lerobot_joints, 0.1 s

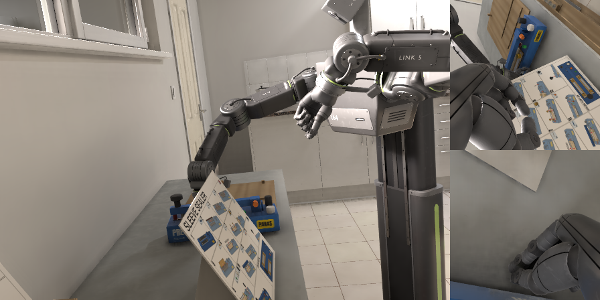R joints 77 29 -110 67 89 -51 -1, 555 -177 36, -34 -30 -89, 67 59 -46, 0, tips 12 34 104, 20 39 105, 5 41 105, -9 34 51, -18 33 46. L joints 125 76 -113 113 122 -64 -92, 471 270 367, 57 -2 -82, 34 92 21, 0, tips 15 -31 91, 16 -48 92, 6 -37 62, -8 -34 56, -18 -33 50. Torso joints 791. Base. Camera 1009 1031 535, -40 -90 -18, -90 42 -13
{"right_j1.pos": 77.2, "right_j2.pos": 29.0, "right_j3.pos": -110.2, "right_j4.pos": 67.3, "right_j5.pos": 89.4, "right_j6.pos": -51.4, "right_j7.pos": -1.2, "right_grip.pos": 0, "right_thumb_x.pos": 12.1, "right_thumb_y.pos": 33.9, "right_thumb_z.pos": 104.3, "right_index_x.pos": 19.7, "right_index_y.pos": 39.4, "right_index_z.pos": 104.6, "right_middle_x.pos": 5.5, "right_middle_y.pos": 41.2, "right_middle_z.pos": 105.0, "right_ring_x.pos": -8.5, "right_ring_y.pos": 34.2, "right_ring_z.pos": 51.0, "right_little_x.pos": -18.3, "right_little_y.pos": 33.4, "right_little_z.pos": 46.2, "left_j1.pos": 125.0, "left_j2.pos": 76.1, "left_j3.pos": -113.0, "left_j4.pos": 112.7, "left_j5.pos": 122.2, "left_j6.pos": -64.0, "left_j7.pos": -92.5, "left_grip.pos": 0, "left_thumb_x.pos": 14.8, "left_thumb_y.pos": -31.0, "left_thumb_z.pos": 90.6, "left_index_x.pos": 16.0, "left_index_y.pos": -47.6, "left_index_z.pos": 92.0, "left_middle_x.pos": 5.6, "left_middle_y.pos": -36.8, "left_middle_z.pos": 62.4, "left_ring_x.pos": -8.5, "left_ring_y.pos": -34.0, "left_ring_z.pos": 55.5, "left_little_x.pos": -18.3, "left_little_y.pos": -33.2, "left_little_z.pos": 50.2, "t1.pos": 790.9, "forward.pos": 0.0, "left.pos": 0.0, "turn_left.pos": 0.0}

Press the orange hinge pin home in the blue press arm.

{"right_j1.pos": 78.6, "right_j2.pos": 30.3, "right_j3.pos": -112.3, "right_j4.pos": 69.2, "right_j5.pos": 90.4, "right_j6.pos": -50.4, "right_j7.pos": -1.0, "right_grip.pos": 0, "right_thumb_x.pos": 12.6, "right_thumb_y.pos": 39.3, "right_thumb_z.pos": 102.5, "right_index_x.pos": 19.7, "right_index_y.pos": 39.6, "right_index_z.pos": 104.1, "right_middle_x.pos": 5.3, "right_middle_y.pos": 39.8, "right_middle_z.pos": 104.2, "right_ring_x.pos": -8.6, "right_ring_y.pos": 35.1, "right_ring_z.pos": 50.1, "right_little_x.pos": -18.0, "right_little_y.pos": 33.4, "right_little_z.pos": 46.0, "left_j1.pos": 125.1, "left_j2.pos": 76.0, "left_j3.pos": -112.9, "left_j4.pos": 112.5, "left_j5.pos": 122.4, "left_j6.pos": -64.2, "left_j7.pos": -92.4, "left_grip.pos": 0, "left_thumb_x.pos": 14.8, "left_thumb_y.pos": -31.1, "left_thumb_z.pos": 90.7, "left_index_x.pos": 16.0, "left_index_y.pos": -47.7, "left_index_z.pos": 92.1, "left_middle_x.pos": 5.5, "left_middle_y.pos": -36.8, "left_middle_z.pos": 62.5, "left_ring_x.pos": -8.5, "left_ring_y.pos": -34.0, "left_ring_z.pos": 55.6, "left_little_x.pos": -18.2, "left_little_y.pos": -33.2, "left_little_z.pos": 50.2, "t1.pos": 788.8, "forward.pos": 0.0, "left.pos": 0.1, "turn_left.pos": 0.0}
